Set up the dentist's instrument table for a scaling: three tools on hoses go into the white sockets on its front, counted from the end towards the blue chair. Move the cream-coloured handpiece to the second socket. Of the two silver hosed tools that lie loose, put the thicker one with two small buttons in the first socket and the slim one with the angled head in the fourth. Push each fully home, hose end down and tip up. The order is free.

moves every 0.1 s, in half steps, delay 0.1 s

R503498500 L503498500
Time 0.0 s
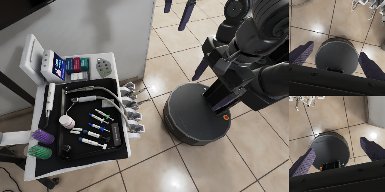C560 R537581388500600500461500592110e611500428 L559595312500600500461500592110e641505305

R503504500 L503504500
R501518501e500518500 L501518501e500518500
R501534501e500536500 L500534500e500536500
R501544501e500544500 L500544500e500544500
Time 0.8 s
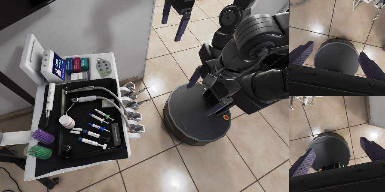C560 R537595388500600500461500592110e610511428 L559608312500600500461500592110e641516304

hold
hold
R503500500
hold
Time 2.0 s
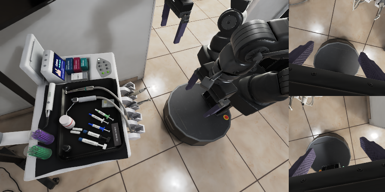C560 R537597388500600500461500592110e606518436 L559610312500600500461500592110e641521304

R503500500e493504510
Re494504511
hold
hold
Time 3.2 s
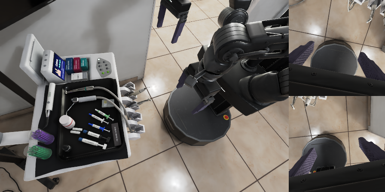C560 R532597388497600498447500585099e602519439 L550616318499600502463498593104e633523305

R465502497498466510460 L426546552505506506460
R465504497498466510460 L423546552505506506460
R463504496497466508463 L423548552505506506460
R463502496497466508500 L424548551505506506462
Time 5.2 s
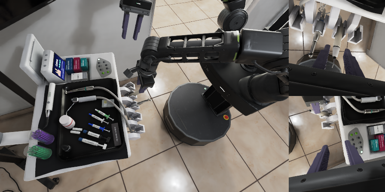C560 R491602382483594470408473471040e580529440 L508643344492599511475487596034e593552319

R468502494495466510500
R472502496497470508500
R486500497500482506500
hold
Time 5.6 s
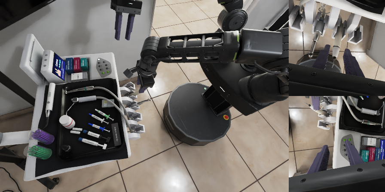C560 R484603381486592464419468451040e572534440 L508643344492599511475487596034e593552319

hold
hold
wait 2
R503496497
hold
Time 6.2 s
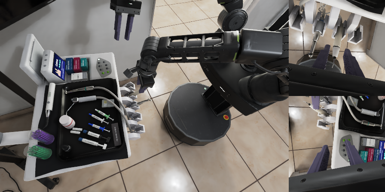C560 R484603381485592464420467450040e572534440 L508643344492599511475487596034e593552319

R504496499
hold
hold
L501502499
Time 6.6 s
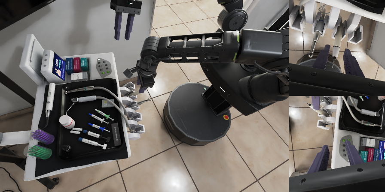C560 R485603381485592464420467450040e572534440 L508643344492599511475487596034e593552319

L500528503
L497558506
L497562506
L498550504
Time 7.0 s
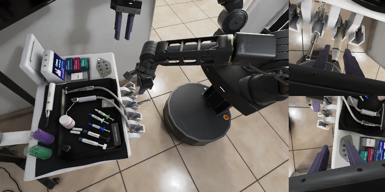C560 R485603381485592464420467450040e572534440 L507650345493599511475487596034e591555319

L498538504
L498530504
L501516501
hold
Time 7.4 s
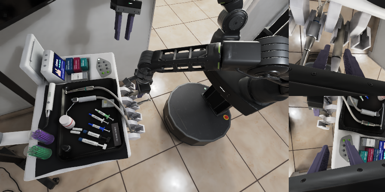C560 R485603381485592464420467450040e572534440 L506659346493599511475487596034e588560320

L503498500
L501498501500500500473
hold
hold
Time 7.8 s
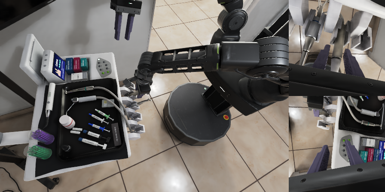C560 R485603381485592464420467450040e572534440 L506660346492599511475487596034e588560321

hold
hold
hold
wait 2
L517484501
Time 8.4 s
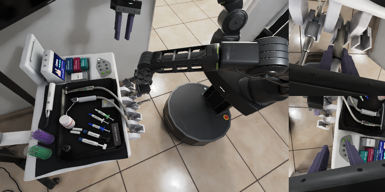C560 R485603381485592464420467450040e572534440 L506660346492599511475487596020e588560321

L530470503
L530462503
L520458501501500499500
L501446499502500496500
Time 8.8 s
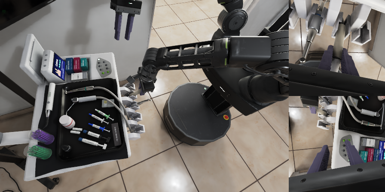C560 R485603381485592464420467450040e572534440 L511655347492599511475487596020e592554319

L485436495500500494500
L482438487500500494500
L487446474500500494500
L496462452500500494500
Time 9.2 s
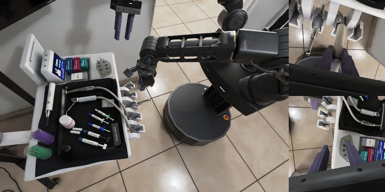C560 R485603381485592464420467450040e572534440 L509643346496599512474487596020e592553320

L507478431
L515486419500500497500
L517490409
L519494409497496497500
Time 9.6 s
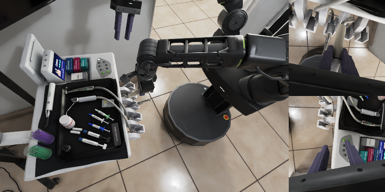C560 R485603381485592464420467450040e572534440 L509636333499599514475486596020e593553314

L520498416496498496500
L521512440494502497500
L520526465493504498500
L515520484
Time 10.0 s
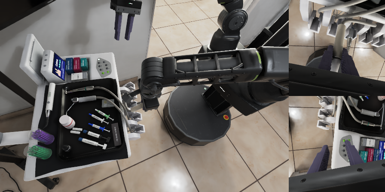C560 R485603381485592464420467450040e572534440 L513637317501599513475488596020e596552307

L507506493
hold
hold
hold
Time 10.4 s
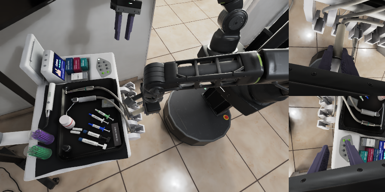C560 R485603381485592464420467450040e572534440 L514639315501599511477490597020e596551306

hold
hold
hold
hold
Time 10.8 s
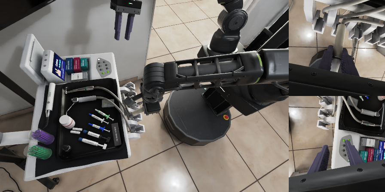C560 R485603381485592464420467450040e572534440 L514639315501599511477490597020e596551306

hold
hold
hold
hold
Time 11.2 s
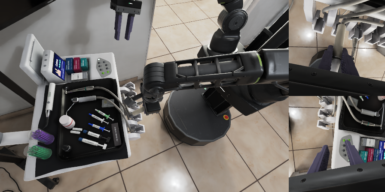C560 R485603381485592464420467450040e572534440 L514639315501599511477490597020e596551306

hold
hold
hold
L504510502
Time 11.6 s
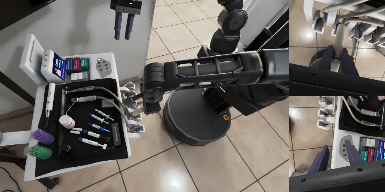C560 R485603381485592464420467450040e572534440 L514639315501599511477490597020e596551306

L506520503
L507524505
L507524507
L507522505
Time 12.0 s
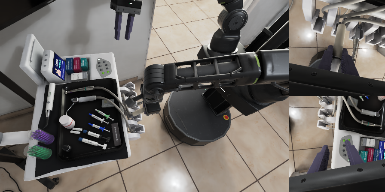C560 R485603381485592464420467450040e572534440 L515642315500599510476490597020e596551306

L507520505
L506516503
L506514503501498499500
L506510503510488499500
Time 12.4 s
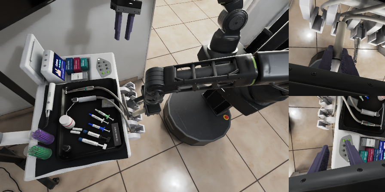C560 R485603381485592464420467450040e572534440 L516646316500599510476490597020e596552306

L503506506520478501500
L501504504524476502500
L503504503525474501500
L503504503525472501500
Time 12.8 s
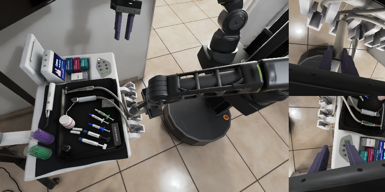C560 R485603381485592464420467450040e572534440 L516647317496598522465478591020e598551302

L503504503525472501500
L503502503525474501500
L501502501525474501500
L501502501523472501500
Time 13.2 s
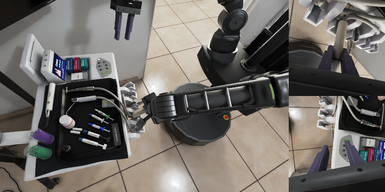C560 R485603381485592464420467450040e572534440 L516647318488591538449461577020e602551294

L503500503523472501500
L501500501525474501500
L500500500525472501500
L500500500524472502500
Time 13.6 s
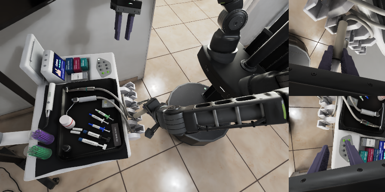C560 R485603381485592464420467450040e572534440 L516647319477583551437447558020e607552287

L501498501524474502500
L501498499527474503500
L501500499524474502500
L507504499514484498500
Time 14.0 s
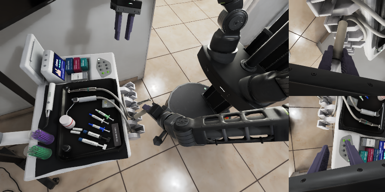C560 R485603381485592464420467450040e572534440 L515647319463571560431436534020e613554279

L513510499504494496500
L517514501
L520516501500498494500
L520518501500498494500
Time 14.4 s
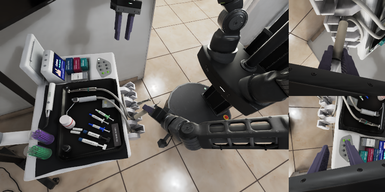C560 R485603381485592464420467450040e572534440 L516647319457566561432432525021e616555276

L518520499
L518520499502498493500
L517520498
L514518498500496492500
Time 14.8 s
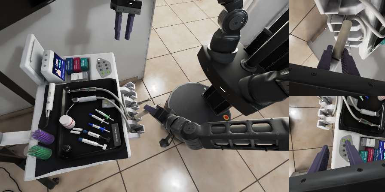C560 R485603381485592464420467450040e572534440 L517649320455565561433430526023e617556274

hold
hold
L510510496
hold
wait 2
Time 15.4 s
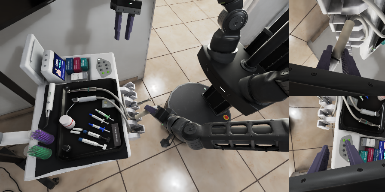C560 R485603381485592464420467450040e572534440 L518650320455565561433430526024e617556274

hold
hold
hold
hold
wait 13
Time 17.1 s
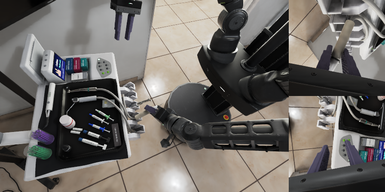C560 R485603381485592464420467450040e572534440 L518650319455565561433430526024e618556274

hold
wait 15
L509510498502498493500
hold
hold
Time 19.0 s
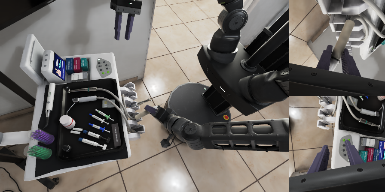C560 R485603381485592464420467450040e572534440 L518650319455565561433430526024e618556274

hold
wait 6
L499500496
L490490495
L483484496
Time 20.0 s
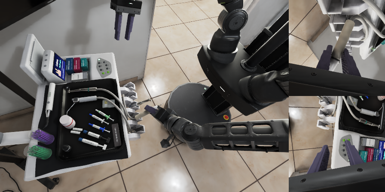C560 R485603381485592464420467450040e572534440 L518650319456565561433430525024e617556274

L483482496502500496500
L489486497509506492500
L492486500513512491500
L494488503519516491500
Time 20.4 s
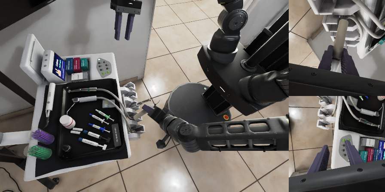C560 R485603381485592464420467450040e572534440 L515646319459565564431432525020e614557276

L495490507522518491500
L495490507523520492500
L497490506521520494500
L500492506514514495500
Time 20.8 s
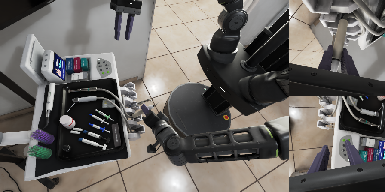C560 R485603381485592464420467450040e572534440 L514644319473557578429434524020e607567276

hold
hold
L500496506503502503500
L500496506
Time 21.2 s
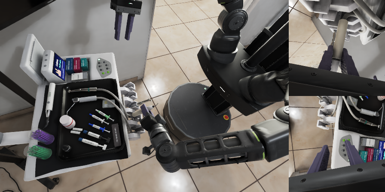C560 R485603381485592464420467450040e572534440 L514644319479553582428435524020e604573277

hold
hold
hold
hold
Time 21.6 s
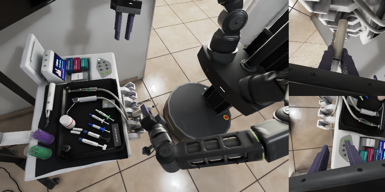C560 R485603381485592464420467450040e572534440 L514644319479553582429434524020e604573277

hold
L505504509500500503500
L511510509
L515512508500500503500
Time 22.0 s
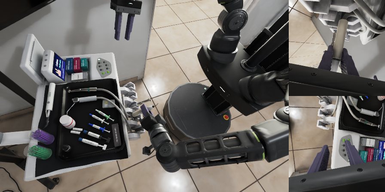C560 R485603381485592464420467450040e572534440 L514645319478553582429434524020e604572277

L515514508
L510510505500502500500
hold
hold
